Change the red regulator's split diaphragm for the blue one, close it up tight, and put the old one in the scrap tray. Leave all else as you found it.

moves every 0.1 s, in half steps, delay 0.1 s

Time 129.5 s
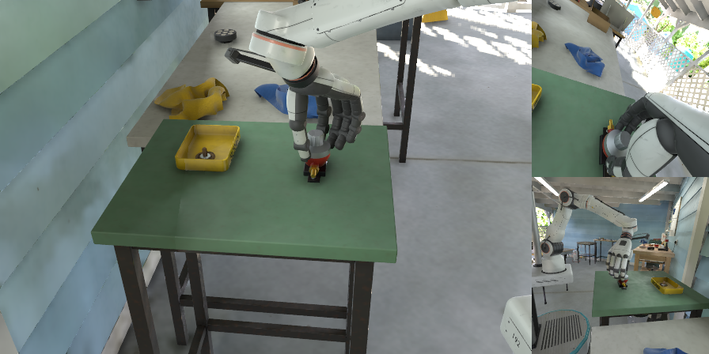C533 R519634489500600500562500578049t520532676i530603678m505602678r482596673l461600655e584536406

R503498500500532500500
R503498500500532500500
R503498500500534500500
R503498500498534499500
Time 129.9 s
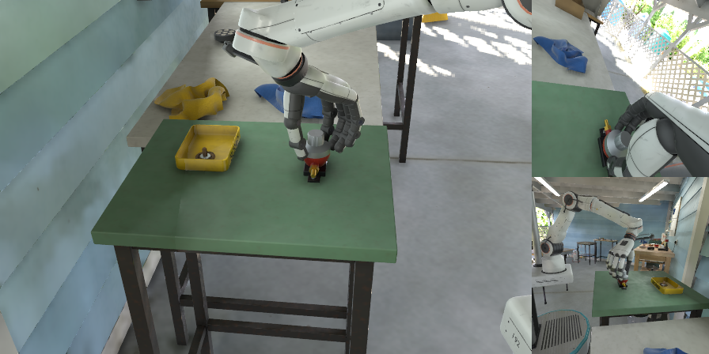C533 R518634490500600501579500562049t519532676i531602678m506602678r482596673l461600655e579540410

R503498500498534499500t508533491m500487496
R503498500500534500500
R504498498500532500500
R504498498499528502500t512533491
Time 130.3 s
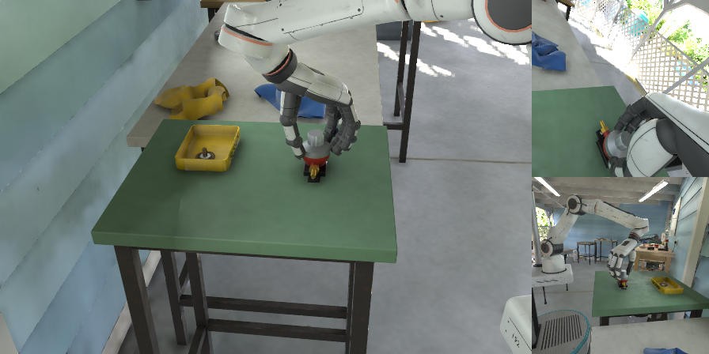C533 R518634490500600501591500541048t516533676i531602678m505602678r482596673l461600655e573545414

R502498497500496500500
R502498497t515533491
hold
hold
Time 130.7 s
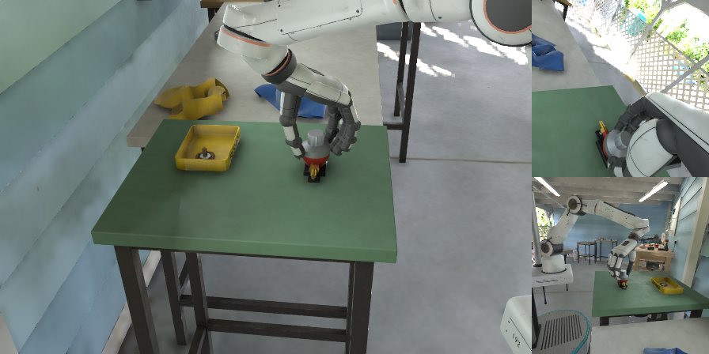C533 R519634490501600501591499542048t518532676i531602678m505601678r482596673l461600655e573546414

hold
Rt509527494i498484497m501490497
Rt504510498i499494499m500496499
Rt500499500i500501500m500501500
Rt500499500i500501500m500501500r500502500l500502500
Rt501499500i500502500m500502500r500503500l500503500
Rt501498500i500502500m500502500r500503500l500504500
Rt501495500i500505500m500505500r500506500l500506500
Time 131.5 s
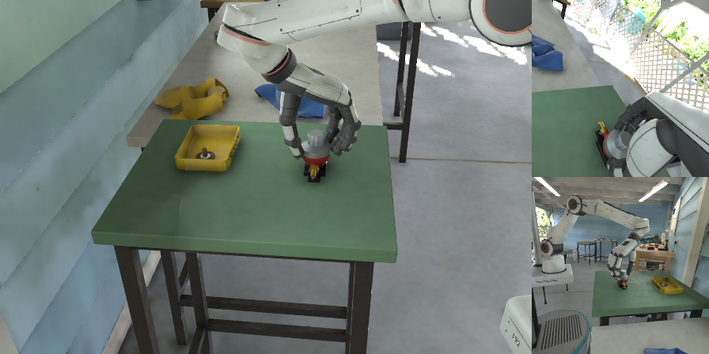C533 R518634490500600501591499541054t518530676i531605678m505604678r482598673l461602655e573546415

Rt502492500i499507500m500506500r500511500l500510500
Rt502495500i499504500m501504499
Ri499500500
R501496498t501499501i499500500m501501500r500503500l500503500
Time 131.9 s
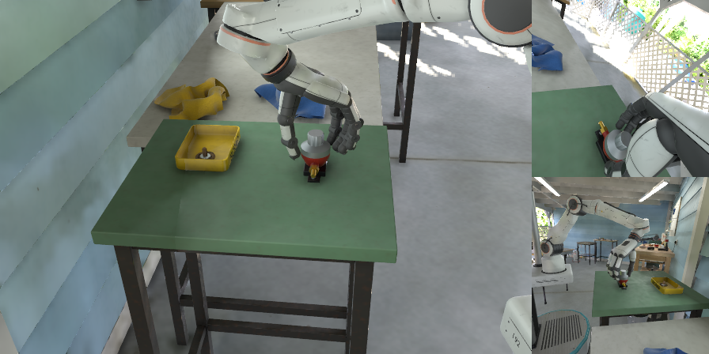C533 R518634490500600501591499541066t520523676i531611678m505609678r482609673l461612655e573546415

R501482498t501493500i499506500m500507500r500508500l500507500
R501466498t501488500i500512500m500512500r500513500l501512500
R504444498m500511500l501508500
R504426498500494500500i500506500
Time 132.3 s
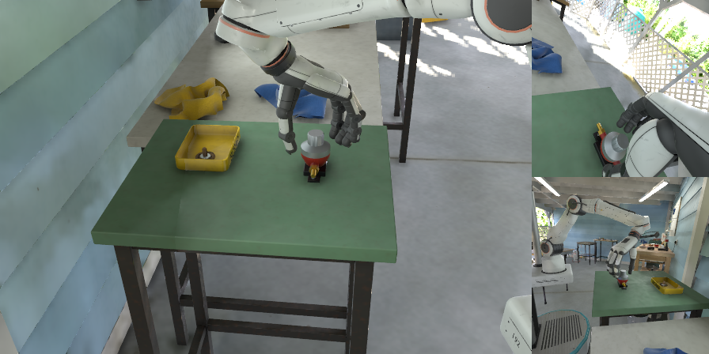C533 R518629490500600500591499541083t521515676i530619678m506618678r482619673l461623655e573545414

R511410488499478502500l500502500
R522404476499460502500
R528410471500456500500
R527422473500460500500
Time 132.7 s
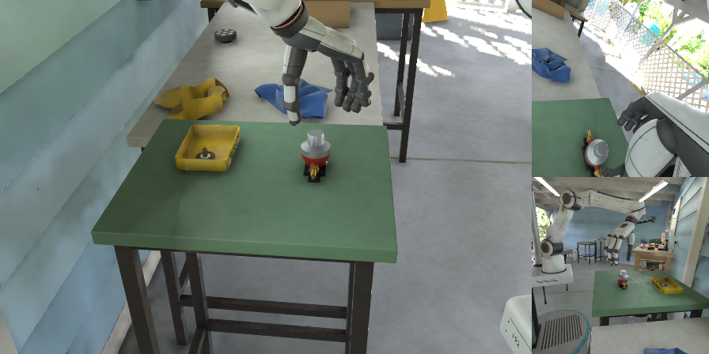C533 R522610487500600500581500559090t521511676i530622678m506622678r482623673l461626655e581538408

R520442480500472500500
R515458486500484500500
R509480491500494500500
R502494497500498500500
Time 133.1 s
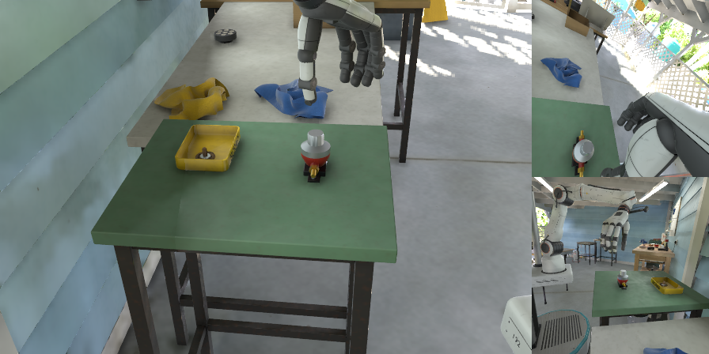C533 R525599483499600500569500573090t521511676i530622678m506622678r482623673l461626655e593531400

hold
hold
R503498500
hold
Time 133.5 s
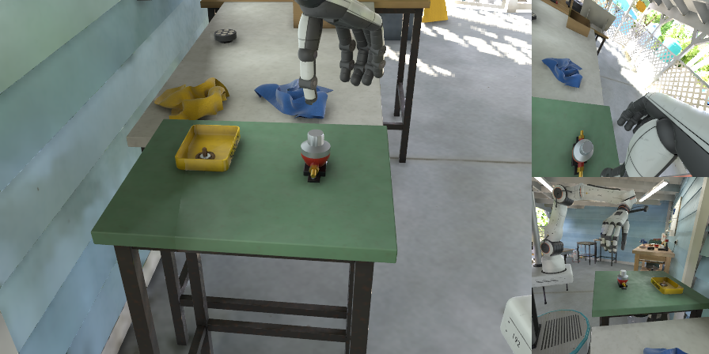C533 R525599483499600500568500573090t521511676i530622678m506622678r482623673l461626655e593531400

hold
hold
hold
hold
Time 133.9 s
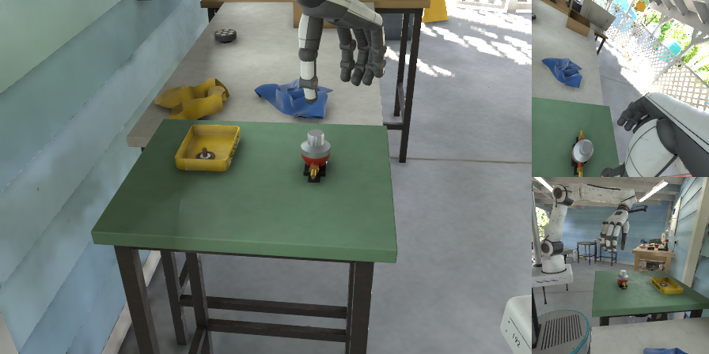C533 R525599483499600500568500573090t521511676i530622678m506622678r482623673l461626655e594531400

hold
hold
hold
hold
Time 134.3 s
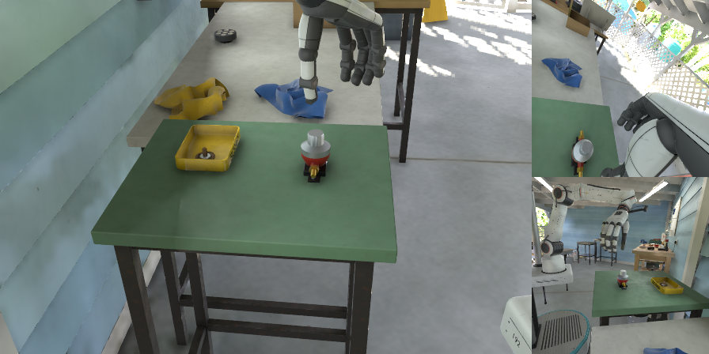C533 R525599483499600500568500573090t521511676i530622678m506622678r482623673l461626655e594531400

done
